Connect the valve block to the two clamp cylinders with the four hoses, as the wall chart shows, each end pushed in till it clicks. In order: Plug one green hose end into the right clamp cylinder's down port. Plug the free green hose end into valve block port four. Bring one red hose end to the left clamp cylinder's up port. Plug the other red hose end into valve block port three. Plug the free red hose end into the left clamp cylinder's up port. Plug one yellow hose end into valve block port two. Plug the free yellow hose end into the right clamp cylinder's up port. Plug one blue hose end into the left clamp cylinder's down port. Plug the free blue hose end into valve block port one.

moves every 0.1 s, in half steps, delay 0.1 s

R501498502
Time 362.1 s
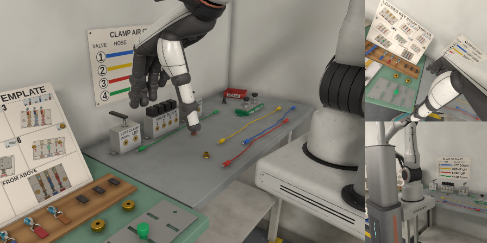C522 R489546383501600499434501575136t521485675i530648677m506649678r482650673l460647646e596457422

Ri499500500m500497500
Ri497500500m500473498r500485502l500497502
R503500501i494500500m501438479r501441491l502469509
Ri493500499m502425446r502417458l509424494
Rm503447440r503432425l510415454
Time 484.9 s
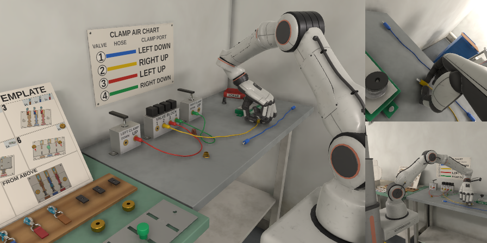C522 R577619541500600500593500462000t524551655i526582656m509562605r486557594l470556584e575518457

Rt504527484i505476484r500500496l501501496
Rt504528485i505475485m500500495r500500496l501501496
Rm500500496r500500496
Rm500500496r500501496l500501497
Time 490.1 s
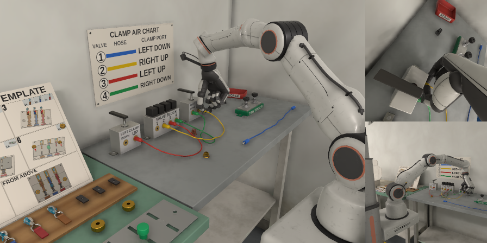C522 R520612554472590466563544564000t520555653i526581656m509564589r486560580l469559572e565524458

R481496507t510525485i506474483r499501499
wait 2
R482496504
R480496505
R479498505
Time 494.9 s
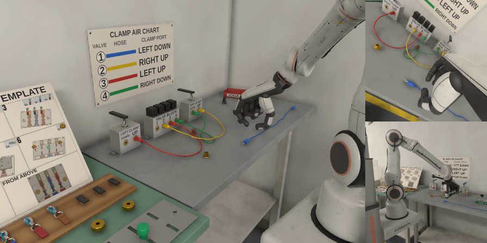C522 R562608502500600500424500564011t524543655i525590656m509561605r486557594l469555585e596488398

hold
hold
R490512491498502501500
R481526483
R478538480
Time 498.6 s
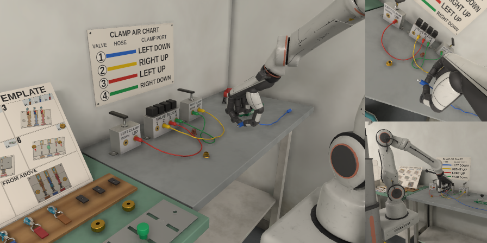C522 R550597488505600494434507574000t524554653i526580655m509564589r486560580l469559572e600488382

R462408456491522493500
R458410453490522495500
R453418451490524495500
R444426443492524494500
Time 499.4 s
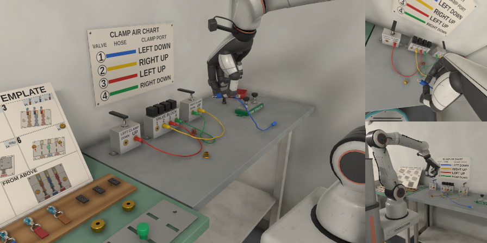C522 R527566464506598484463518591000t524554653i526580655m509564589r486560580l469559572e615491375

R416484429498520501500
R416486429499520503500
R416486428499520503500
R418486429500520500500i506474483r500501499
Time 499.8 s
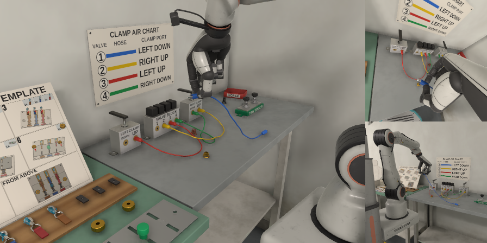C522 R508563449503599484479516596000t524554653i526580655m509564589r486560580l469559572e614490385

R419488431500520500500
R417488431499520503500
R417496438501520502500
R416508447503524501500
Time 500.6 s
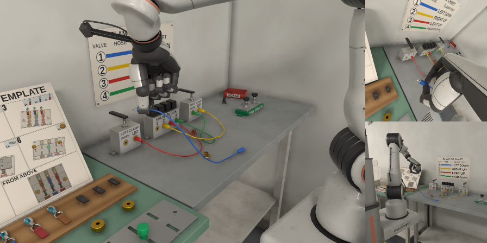C522 R475568431499600493515508599000t524554653i526580655m509564589r486561579l469559572e581489395

R489560555510516499500
R491558554510516499500t506525487
R491558554512516498500
R493556553512514498500
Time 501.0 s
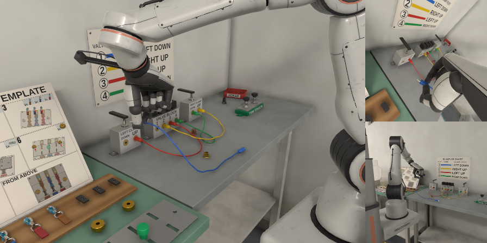C522 R471581443500600500527500596000t524554653i526580655m509564589r486561579l469559572e569492397

R492558551512514498500
R491558554512516498500
R490558552512516498500
R492556551511514496500
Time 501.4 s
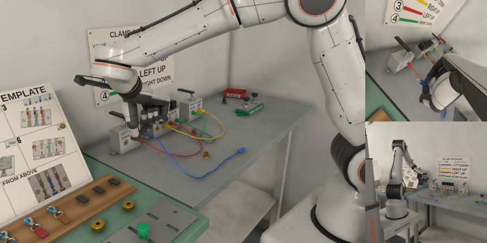C522 R469594455503600508539491592000t525554653i526580655m509564589r486561579l469559572e557497400

R494546544509512497500
R495534534508510497500
R498518520
R502508506
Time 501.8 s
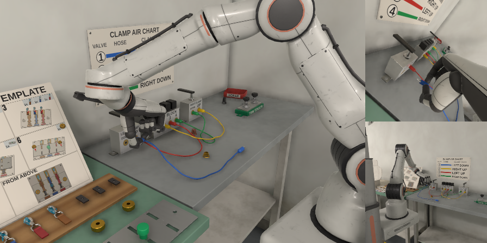C522 R468604464507599514546485588000t525554653i526580655m509564589r486561579l469559572e547504404

hold
hold
hold
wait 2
R505496502
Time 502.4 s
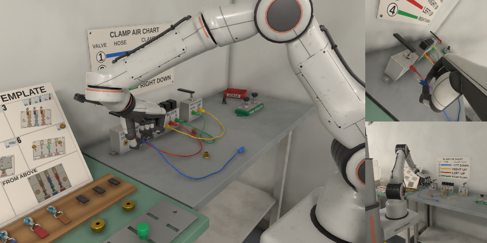C522 R468604464507599514546484588000t525554653i526580655m509564589r486561579l469559572e546504404

hold
hold
hold
R496510506500510500500
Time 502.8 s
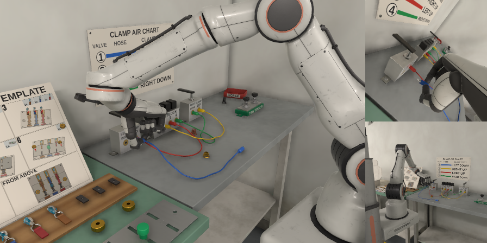C522 R468604464507599514546485588000t525554653i526580655m509564589r486561579l469559572e546504404

R487520513500522500500
R479532520500530500500
R474534524501532502500
R475526526501522502500
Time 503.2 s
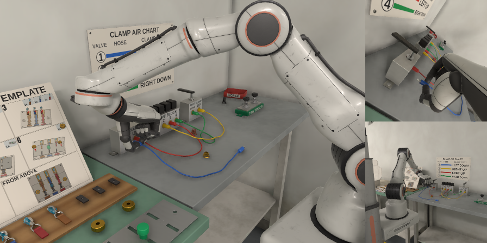C522 R463611468509599513563484576000t525554653i526580655m509564589r486561579l469559572e535514408

R478512522500510500500
R487502513
hold
R502498499
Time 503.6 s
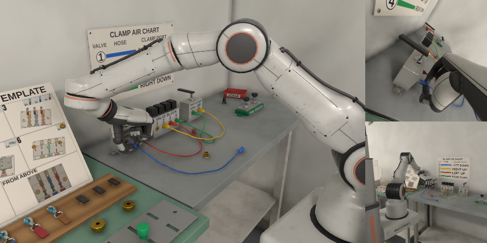C522 R460612471511599512566484573000t525554653i526580655m509564589r486561579l469559572e530520411

hold
hold
hold
R499498503
R496496506
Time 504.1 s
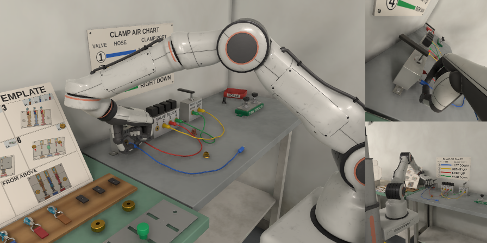C522 R460612471510599512566484574000t525554653i526580655m509564589r486561579l469559572e530520411

R494498506501498502500
R494496506i506474482
R497496503
hold
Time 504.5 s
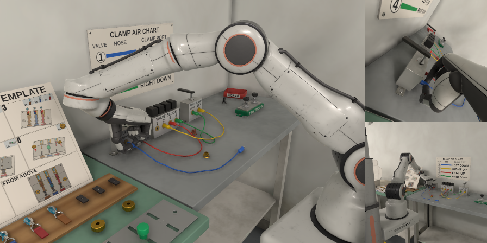C522 R458612472509599512565484574000t525554653i526580655m509564589r486561579l469559572e530521411

R501498502
hold
hold
R495496504
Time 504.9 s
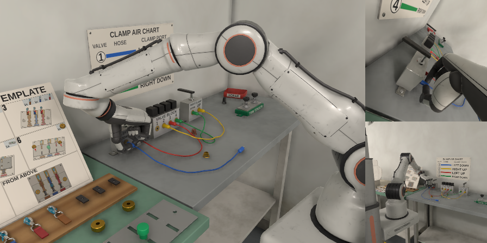C522 R458613472509599512565485574000t524554653i526580655m509564589r486561579l469559572e529521411

R488498508
R484498514
R482498515t505524488
R479496518t505526485i506475484
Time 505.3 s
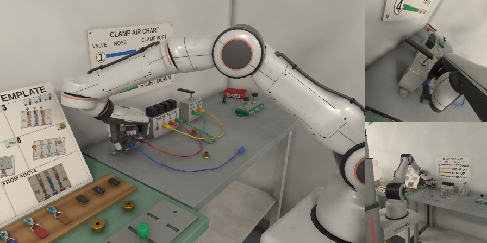C522 R457613473509599512566485574000t524554653i526580655m509564589r486561579l469559572e528523412

R477498520
R482498515
hold
hold
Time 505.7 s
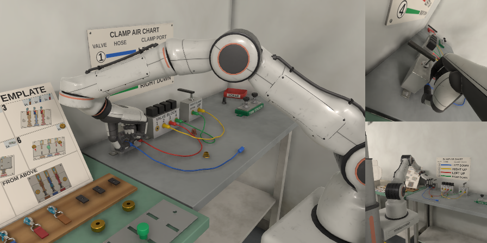C522 R455612475509599513566484573000t520555653i526581656m509564589r486561579l469559572e526525413

hold
R499498503t505513494i503486493
R509498497t501500500i500499500
R509500495t500499500i500501500
Rt499499499
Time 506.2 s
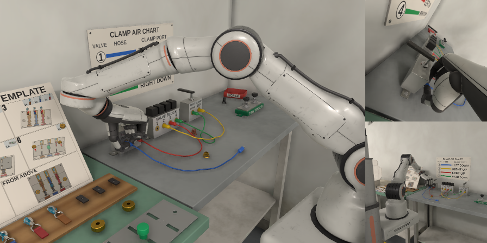C522 R455612475508599513566484574000t520554654i526581656m509564589r486561579l469559572e528523412

R506500498497500499500t499499499i500501499
Rt499498500i499502500
Rt499497500i499504500
hold
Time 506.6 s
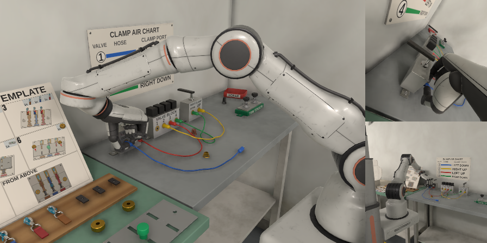C522 R456612474509599512565485574001t519551653i526583655m509564589r486561579l469559572e528523412

R504496499i499504501
R509480495
R516462490498502501500t501498500i499504500m500499503r500499502l500499502
R538452482497506503500t503495501m500499508
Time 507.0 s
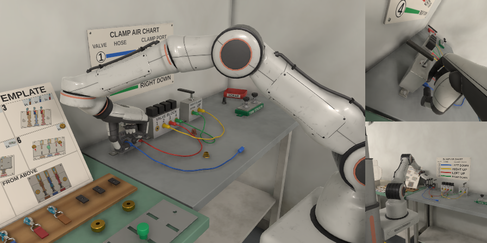C522 R456611474510599512565485574005t519549653i525587656m509564589r486561579l469559572e528522412

R567452479495512504500t504495501i500502500m500499508r500497508l500499506
R590452477496518506500m500500509r500498506l502496506
R598454477494520506500t502498501m499499508l501498508
R604462481493528505500m499499507r500500503
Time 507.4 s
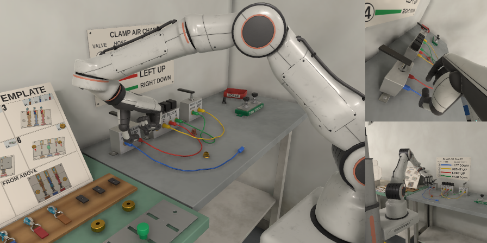C522 R471600469506599508573490568011t523544654i525590656m509563600r486558587l470556579e544506409

R605468487494536502500m500500503r500500503l500501504
R604480496496546501500t501500500m500500502r500500503l501500502
R600490501496552501500r500500503l501500502
R595498505496554499500r500500503
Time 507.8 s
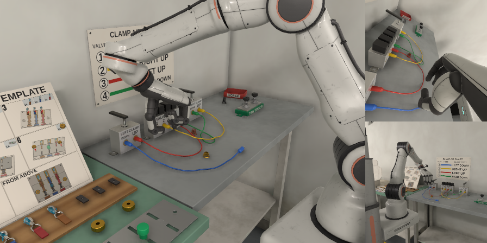C522 R490594466503600505587495549012t524543655i525590656m509562605r486558590l470556584e554500409

R594498508496556499500
R594498508498556501500r500499502
R594500508498556501500
R594500508498556501500
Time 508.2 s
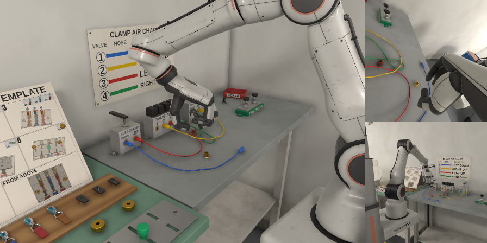C522 R510594467502600501599498510011t524543655i525590656m509561605r486557593l470556585e563496412

R592502508498556501500
R589510507498556501500
R585526507500552500500
R570546506500542500500
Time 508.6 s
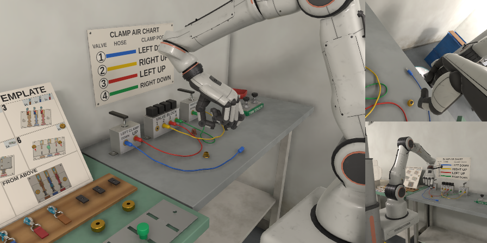C522 R529595469500600500595500469011t524543655i525590656m509561605r486557594l470556585e571494414

R552558503500530500500
R535552503499520498500
R522536501500512500500
R509518501500506500500
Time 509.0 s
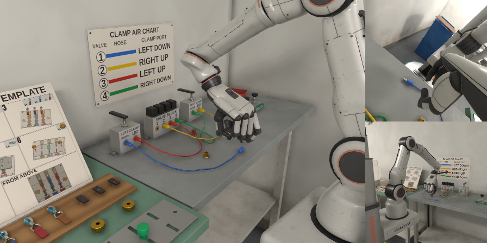C522 R541606469500600500584500446011t524543655i525590656m509561605r486557594l470556585e574494417

R504504499
hold
hold
R508512510
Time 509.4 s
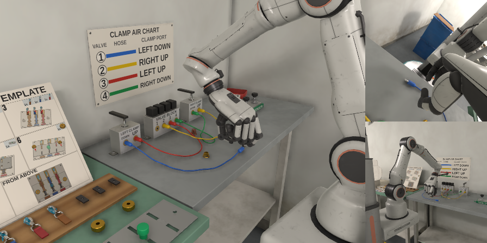C522 R542609470500600500583500444011t524543655i525590656m509561605r486557594l470556585e574494418

R514526521
R517534524
R515538520501498502500
R511534513
